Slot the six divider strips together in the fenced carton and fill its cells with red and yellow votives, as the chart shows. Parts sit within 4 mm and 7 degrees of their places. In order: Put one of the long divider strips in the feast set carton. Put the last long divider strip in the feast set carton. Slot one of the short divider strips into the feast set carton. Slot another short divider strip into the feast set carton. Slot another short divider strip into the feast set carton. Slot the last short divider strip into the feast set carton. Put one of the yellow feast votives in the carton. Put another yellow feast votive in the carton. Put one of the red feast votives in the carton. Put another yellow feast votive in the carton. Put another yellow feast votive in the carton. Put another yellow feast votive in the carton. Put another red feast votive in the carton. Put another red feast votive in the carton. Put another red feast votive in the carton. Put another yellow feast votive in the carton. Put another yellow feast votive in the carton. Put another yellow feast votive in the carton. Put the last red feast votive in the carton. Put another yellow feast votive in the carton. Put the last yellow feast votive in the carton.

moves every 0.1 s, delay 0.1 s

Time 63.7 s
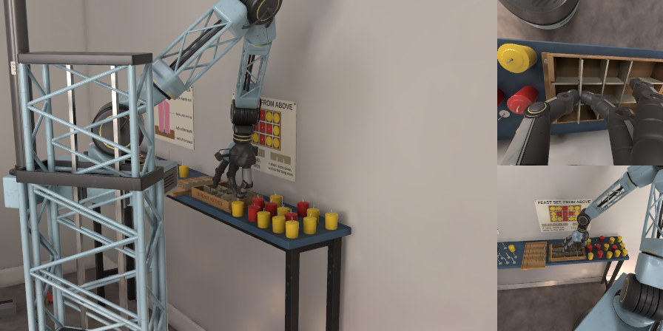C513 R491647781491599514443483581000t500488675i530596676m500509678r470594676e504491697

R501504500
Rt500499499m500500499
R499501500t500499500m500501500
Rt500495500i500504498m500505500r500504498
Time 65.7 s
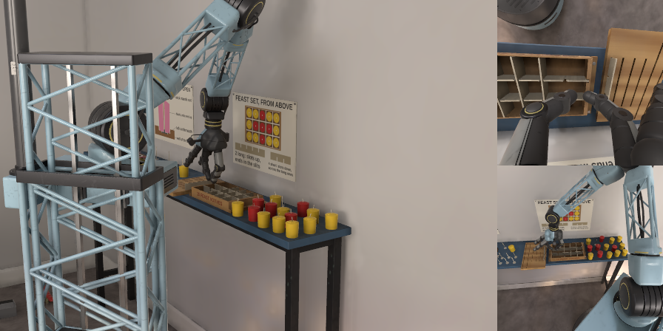C513 R465640817495600508444490582009t500483676i530625657m500515678r470624657e492494729

R482499526499500499500
R489499515
hold
hold
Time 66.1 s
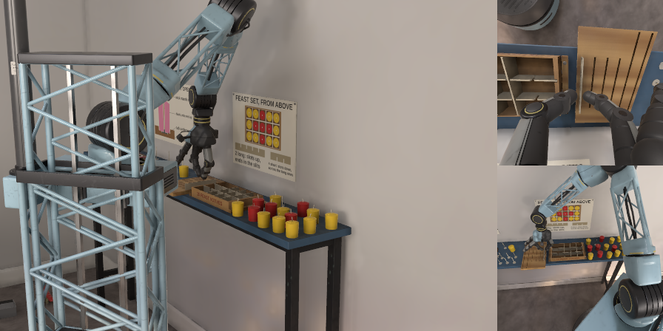C513 R456640829496600506444493583009t500483676i530625657m500515678r470624657e487497741

hold
hold
hold
R501505500
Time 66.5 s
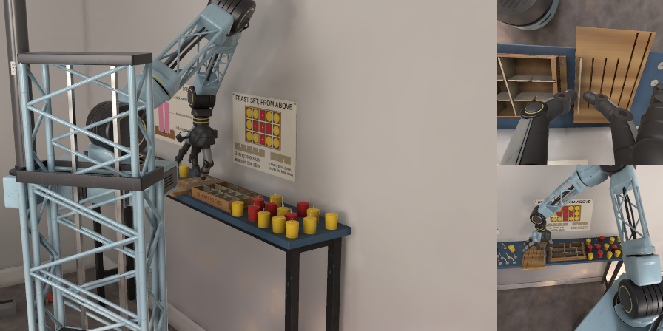C513 R457640829496600506444493583009t500483676i530625657m500515678r470624657e487497740

R501511501e504508505
R500514501e505509506
R500513500t500502500m500499500
R500510500t500505500m500495500
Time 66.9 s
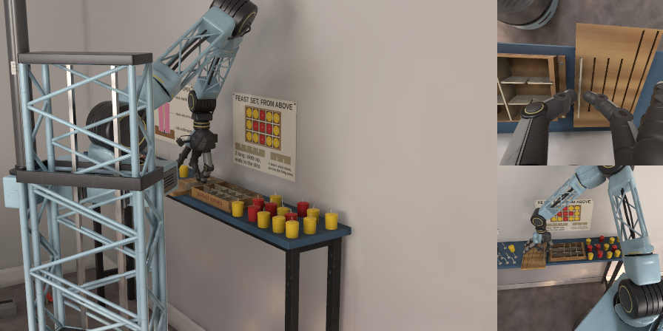C513 R457645829496600506444493583009t500483676i530625657m500515678r470624657e488500742

R500507500t500505500
R500504500t500505500m500495500
Rt500505500m500495500
Rt500502499m500496498
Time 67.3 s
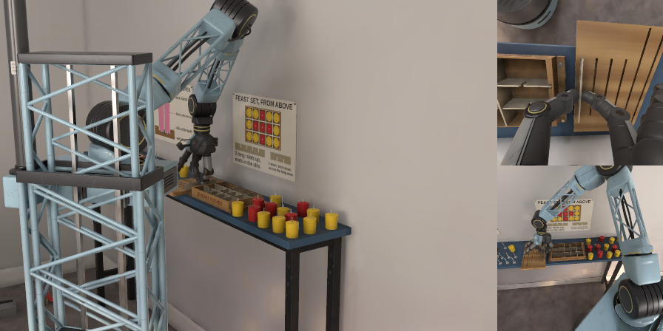C513 R457648829496600506444493583000t500487676i530625657m500511678r470624657e488501744

Rt500506497i500496503m500489495r500495504
Rt500510494i500493506m500483491r500493506
Rt500511494i500493506m500482491r500493506
R500498500t500511495i500492506m500482492r500492506
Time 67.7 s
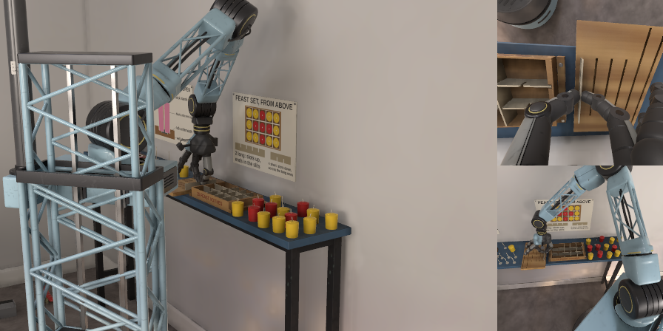C513 R457648829496600506444493583000t500489675i530620661m500510677r470620661e488501744

R500492500i500492506m500482492r500492506
R501485499i500492506r500492506
R503477494501499499500i500492505r500492505
R508474488502499499500i500492505r500492505
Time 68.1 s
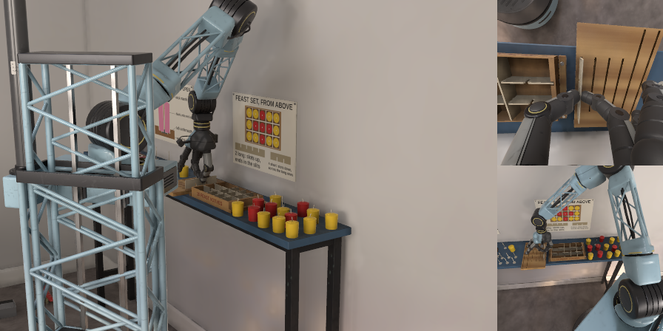C513 R457643829496600506444493582000t500489675i530611668m500509677r470611668e488499742

R516480477503500498500i500493504r500493504e500477470
R523489468504500497500i500492504r500493504e500477466
R524496465504500496500e497478469
R522498468504500497500i500494503r500495502
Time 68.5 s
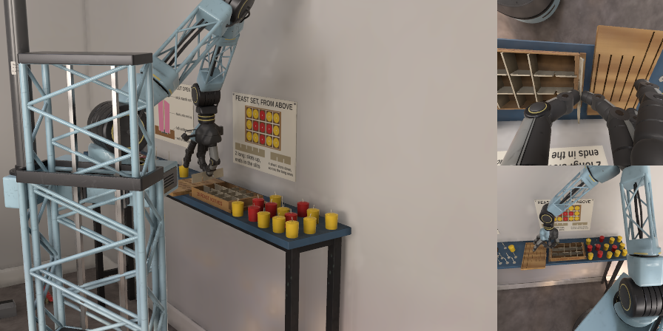C513 R465636818500599512443490582000t500489675i530601673m500509677r470602673e487490730

R516499477503500498500i500495502
R511500485502500498500r500497501
R505501493i500497501r500497501
hold
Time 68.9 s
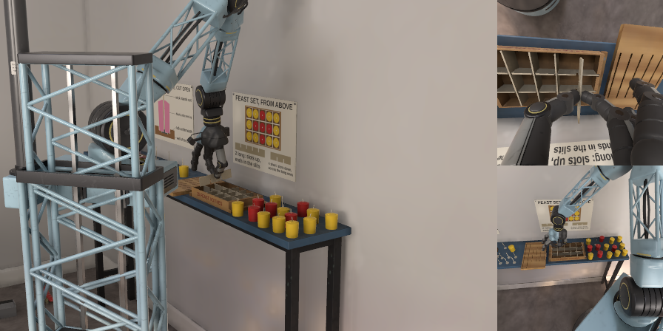C513 R471636809504599517442489581000t500489675i530595676m500509677r470597675e485482721

R500500500
hold
hold
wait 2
R500501500500500499500
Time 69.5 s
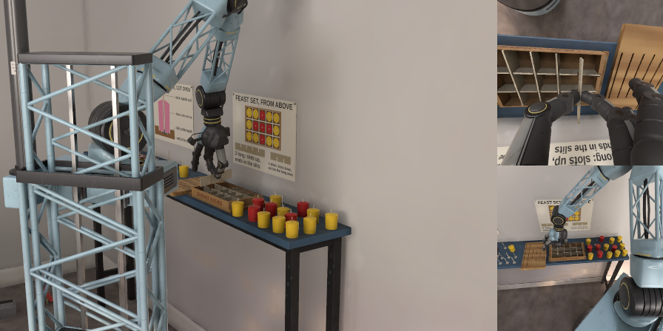C513 R471636809504599516442489581000t500489675i530595676m500509677r470595676e485483721

R500503499501500498500
R499504499502500498500
R500505499
R500505500
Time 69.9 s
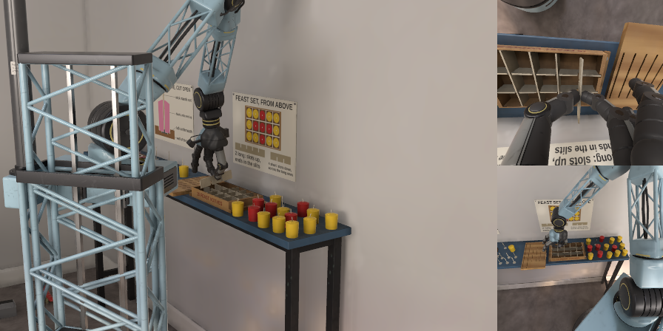C513 R471637809506598518442489581000t500489675i530595676m500509677r470595676e483482722

R500505500499500501500
R499504499
R499504499498500502500
R499504500498500503500
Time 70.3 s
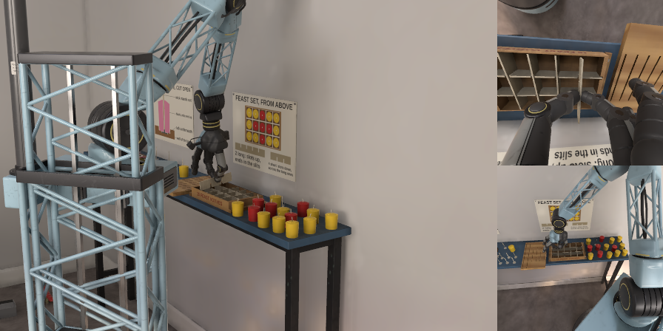C513 R471639809505598517442489581000t500489675i530595676m500509677r470595676e483483724

R501505500497500504500
R501505500497500504500
R501506501498500504500
R501506501499500503500
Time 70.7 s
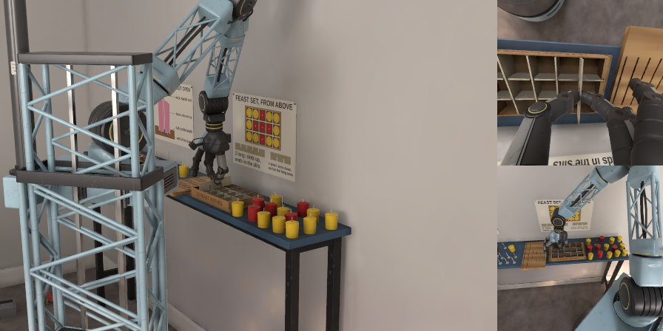C513 R471641809500599513443489581000t500489675i530595676m500509677r470595676e489487724

R501506500500500502500
R501506500501500502500
R501506500501500502500
R501505500501500502500
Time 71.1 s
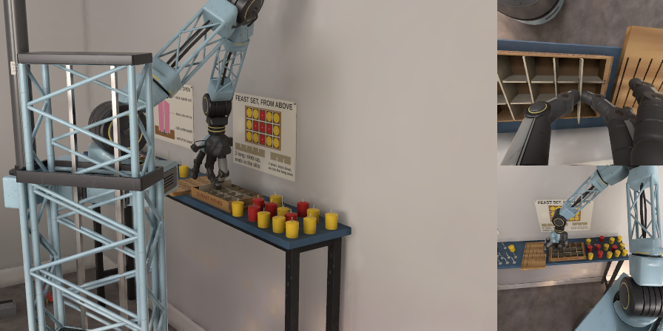C513 R471644809496599513443487581000t500489675i530595676m500509677r470595676e494491723

R501505500t500510496m500484493
R501505500502500501500t500505498m500493497
R500506500502500502500t500499500m500499500
R500506499502500502500m500501500
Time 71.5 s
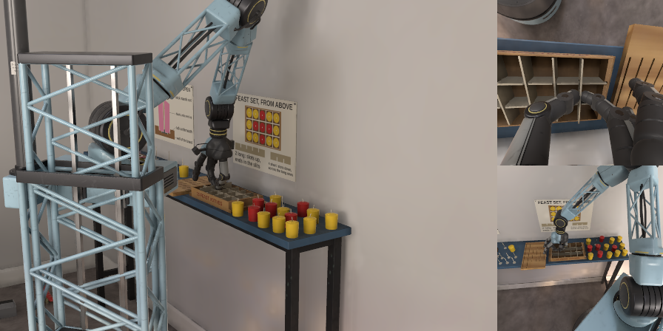C513 R472646809494599515444484581000t500488675i530595676m500510678r470595676e495493723

Rt500499500
Rt500499500m500501500
R500500500t500498499m500501499
Rt500495500i500506497m500505500r500505498
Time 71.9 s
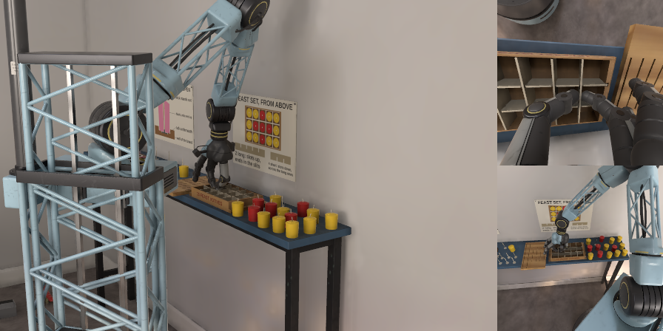C513 R472648809493598516444483581002t500486675i530595676m500512678r470595676e496494723

Rt500495500i500517491r500515492
R499500500i500520489r500517491
Ri500519488m500502500r500516490
R500494500i500514490r500515489
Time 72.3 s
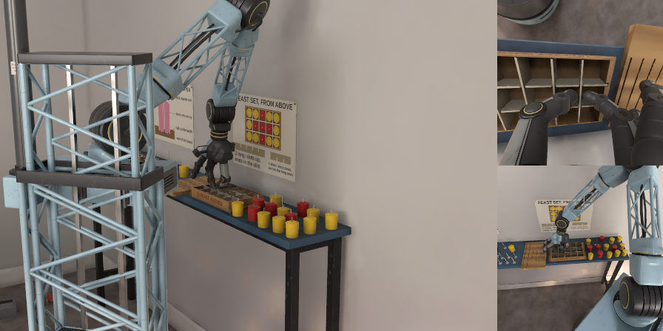C513 R472648809492598516444482581011t500482675i530612667m500516678r470610668e496494723

R500485500t500499500i500509492m500501500r500512491e501494490
R497477506t500495500i500506495m500504500r500508493e499493490
R493472515t500492500m500508500e494493496
R486476529499500499500t500489500i500505496m500510500r500502498e491498511
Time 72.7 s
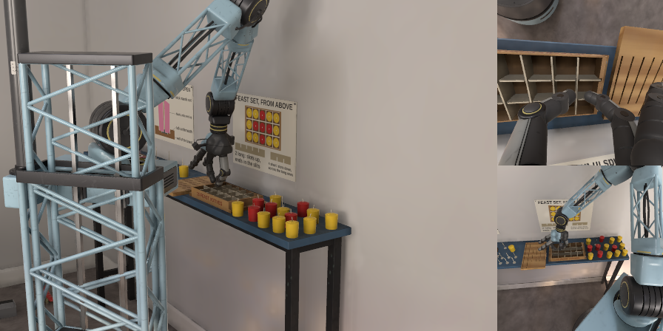C513 R471640811493598516444482581016t500479675i530622660m500519678r470623658e496492720

R481486540498500499500t500488500i500502498m500512500
R479496546497500499500t500489500m500511500
R478498548497500499500i500501498
R477499547498500499500i500503497
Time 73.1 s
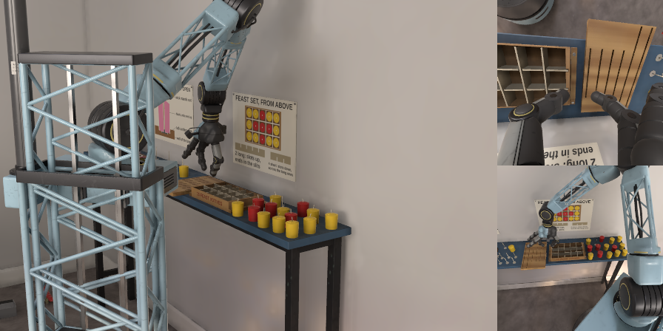C513 R462635831494599512444487582044t500466676i530622659m500533678r470625657e491496734

R478500547498500499500
R478500547498500499500e486521538
R477499547499500498500e484522537
R477499547499500498500
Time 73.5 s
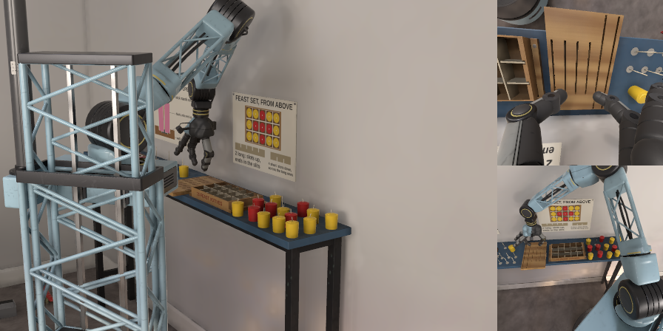C513 R453635848495600508444490582047t500464676i530622659m500534678r470625657e486503747

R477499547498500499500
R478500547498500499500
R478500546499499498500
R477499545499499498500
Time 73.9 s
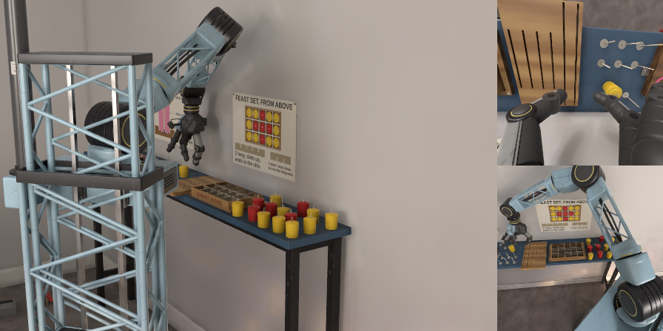C513 R443635871497600504443495582047t500464676i530622659m500534678r470625657e474516768

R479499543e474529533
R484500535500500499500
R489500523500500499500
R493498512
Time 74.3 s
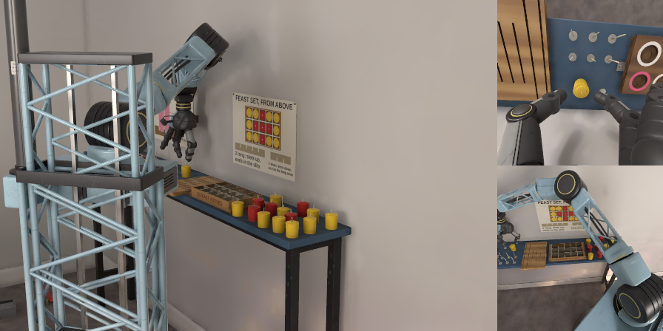C513 R436635886498600502443497582047t500464676i530622659m500534678r470625657e464527779

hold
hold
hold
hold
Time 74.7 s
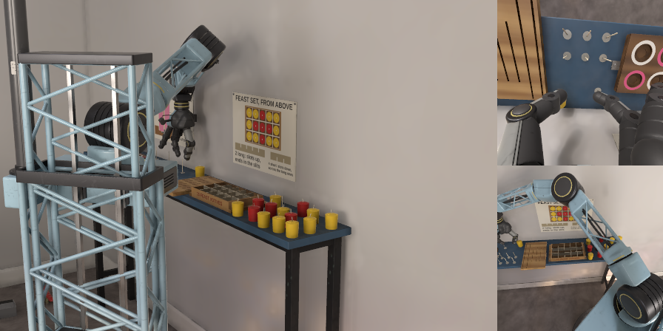C513 R435635887498600502443497582047t500464676i530622659m500534678r470625657e463527780

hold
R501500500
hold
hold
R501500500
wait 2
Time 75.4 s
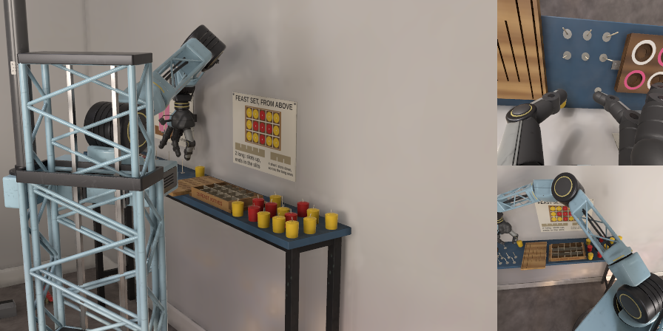C513 R436635887498600502443497582047t500464676i530622659m500534678r470625657e463527780

hold
R502500499501499498500
R505500498502497497500
R510499497504494495500
R515500497506492493500
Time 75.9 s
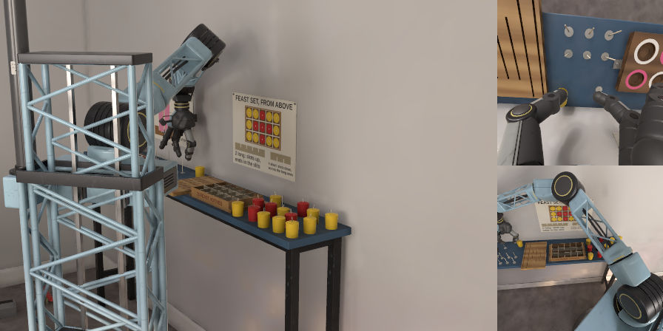C513 R437635887501600504441497581047t500464676i530622659m500534678r470625657e463526779

R519499498508491491500
R521500500508490491500
R524500501508491491500e506487489
R524500502507492492500e507490490
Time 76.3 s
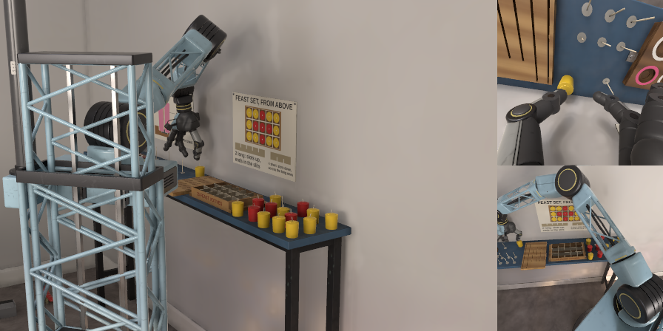C513 R444635886511598515431497572047t500464676i530622659m500534678r470625657e464519775

R519500502505494495500e505492493
R512500502504496497500e502494496
R506501501502498498500e501497498
hold
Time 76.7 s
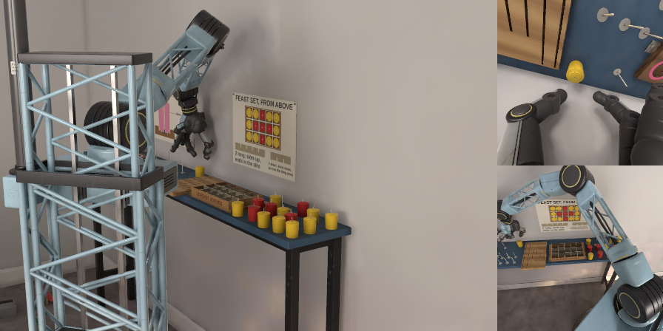C513 R453635887517595524424497565047t500464676i530622659m500534678r470625657e467516771

hold
hold
hold
R499500496496504504500
R498501492493508507500
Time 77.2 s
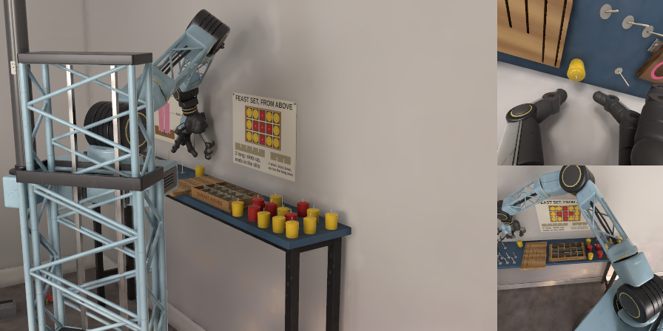C513 R453635887518595524424498565047t500464676i530622659m500534678r470625657e467515771

R498504491491509509500
R498506492491508509500
R499511495
R500515498498502502500
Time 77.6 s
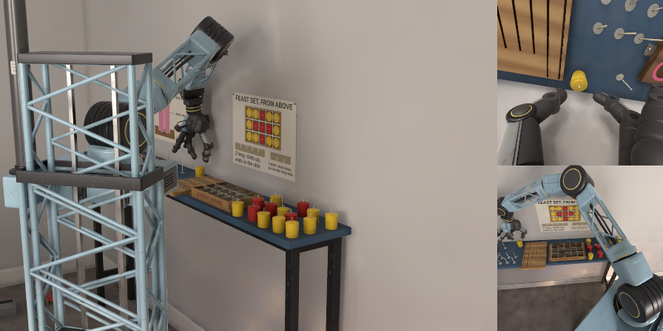C513 R452637883508599511433497574047t500464676i530622659m500534678r470625657e470521773

R500517500
R500517501t500501500i500502498m500499500
R500514500t500504500m500495500
R500508500
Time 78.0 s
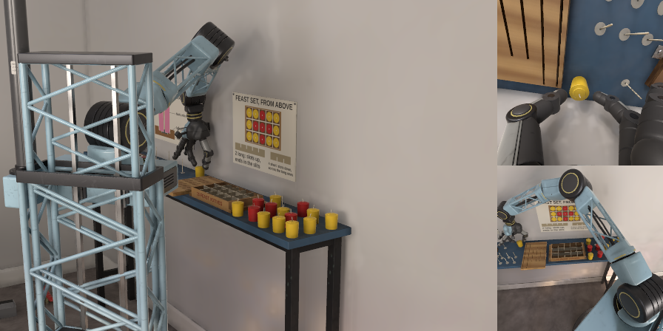C513 R452645883507599510434497575045t500465676i530622660m500533678r470625657e470526775

R500504499t500504500i500503497m500495500
Rt500504500m500495500
R500500500t500504500
Rt500501500m500499500
Rt500503499i500502498m500494498r500497503
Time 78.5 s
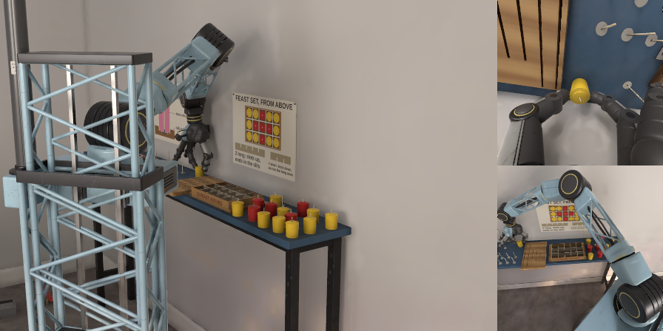C513 R452646883507599510434497575036t500469676i530621660m500528678r470625657e470526775

Rt500506498i500498501m500490497r500493506
Rt500507498i500494505m500488496r500493506
Rt500508498i500493505r500492506
Ri500495504r500492506
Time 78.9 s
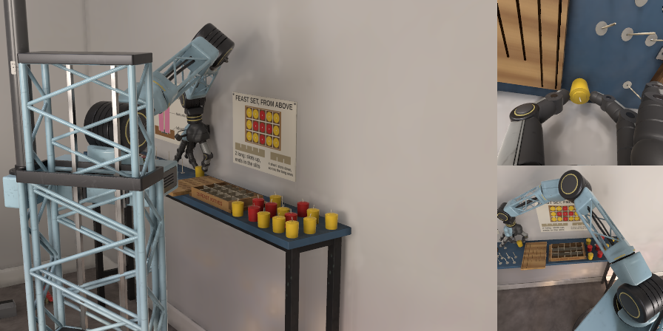C513 R452646883507599510434497575034t500469675i530616665m500527678r470619661e470526775

Ri500496503m500489497r500492506
Ri500494504r500492505
R499499499i500497502r500492505
Rr500492505
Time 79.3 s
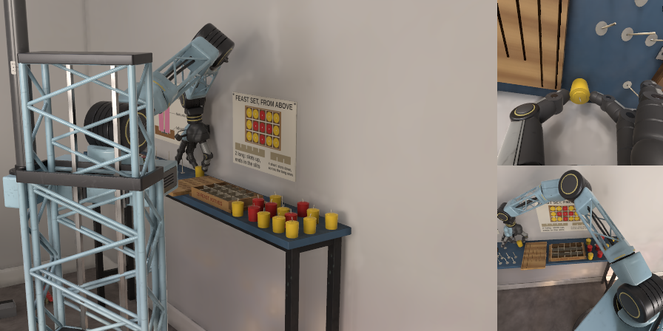C513 R452646883507599510434497575034t500470675i530610669m500527677r470610668e470526775

Ri500498501r500492505
R501495500r500492504e503500498
R501487499
R504479490i500497502
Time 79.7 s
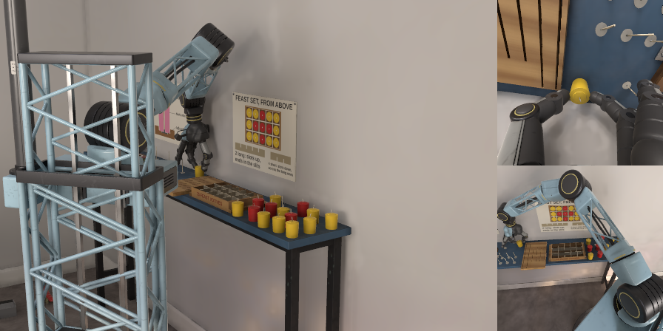C513 R452645883507599510433497575034t500470675i530606671m500527677r470600674e470526775

R508473478i500497502r500497501
R514475465
R518483457i500500499e519468466
R520492453e521473465
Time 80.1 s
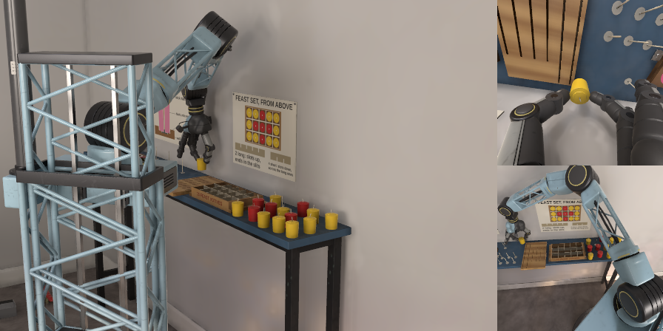C513 R456635872508599511433497575034t500470675i530603673m500527677r470595676e476511763

R521497452i500499500e519475466
R520499451i500495502e516476467
R519500451i500494503e514478467
R520500451
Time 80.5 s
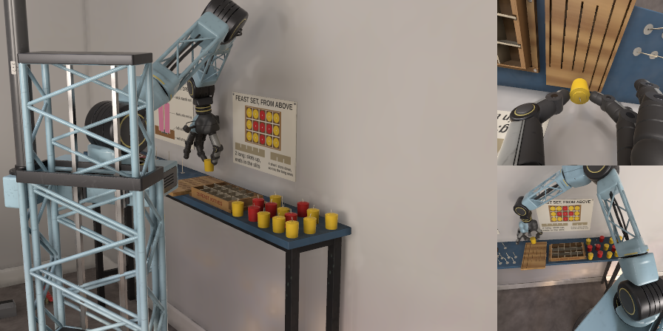C513 R464633854508599511433497574034t500470675i530601673m500527677r470595676e482503752

R520500451i500495502
R519500452
R518500455e509485469
R516500463
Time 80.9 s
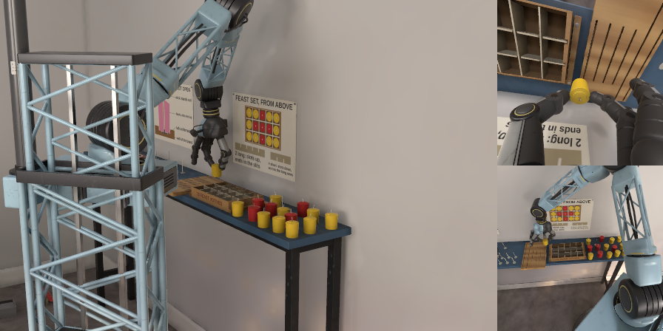C513 R473633831508599511433497574034t500470675i530595676m500527677r470595676e487491733

R512500473
R506500485
R502500494
hold
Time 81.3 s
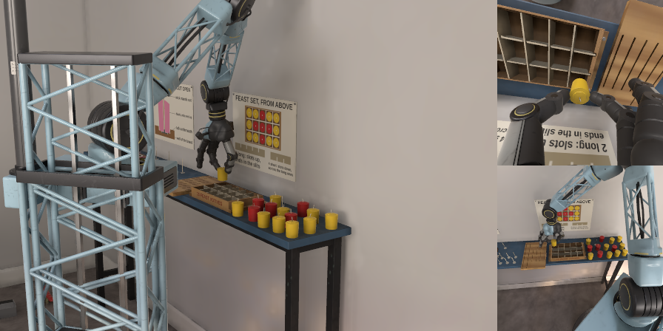C513 R477633821507599511433497574034t500470675i530594676m500527677r470595676e488488727

R500500500499500500500
hold
hold
R501505500
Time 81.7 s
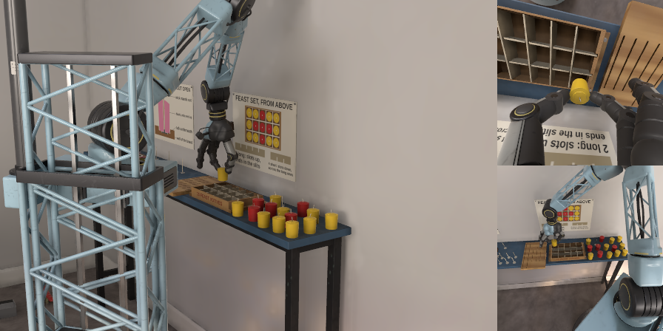C513 R477633821507599510433497574034t500470675i530594676m500527677r470595676e488489728

R501511499
R501517499
R500518500
R500516500
